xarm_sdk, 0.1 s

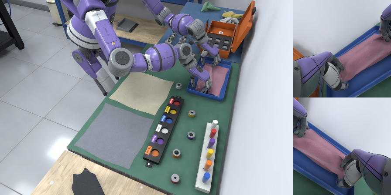R 588 -118 19, 3 0 -100, 100 0 3, 37, tips 15 22 124, 21 73 125, 4 74 125, -12 71 122. L 594 82 20, 4 0 -100, -100 0 -4, 37, tips 15 -22 124, 21 -74 125, 4 -75 125, -13 -71 122. Base. Camera 635 -907 731, -27 63 -73, 92 39 0
right.set_servo_cartesian([587.6, -118.3, 19.4, 178.3, -0.2, 89.8])
right.set_gripper_position(324)
right.move_thumb(15.3, 22.0, 124.2)
right.move_index(21.2, 73.1, 125.4)
right.move_middle(3.9, 74.0, 125.1)
right.move_ring(-12.5, 70.9, 121.8)
left.set_servo_cartesian([594.3, 81.6, 20.4, -177.9, 0.0, -90.2])
left.set_gripper_position(332)
left.move_thumb(15.1, -21.8, 124.3)
left.move_index(20.7, -73.8, 125.4)
left.move_middle(4.3, -74.6, 124.9)
left.move_ring(-12.7, -70.8, 121.7)
base.move(0.0, 0.0, 0.0)

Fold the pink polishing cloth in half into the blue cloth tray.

right.set_servo_cartesian([585.5, -118.1, 18.4, 178.3, -0.2, 89.8])
right.set_gripper_position(237)
right.move_thumb(15.4, 29.8, 122.6)
right.move_index(21.2, 68.1, 124.3)
right.move_middle(3.9, 70.6, 124.0)
right.move_ring(-12.5, 68.0, 121.8)
left.set_servo_cartesian([591.4, 82.0, 18.4, -178.3, 0.1, -90.2])
left.set_gripper_position(282)
left.move_thumb(15.1, -26.5, 123.8)
left.move_index(20.7, -69.8, 124.8)
left.move_middle(4.3, -72.6, 125.0)
left.move_ring(-12.7, -68.6, 121.7)
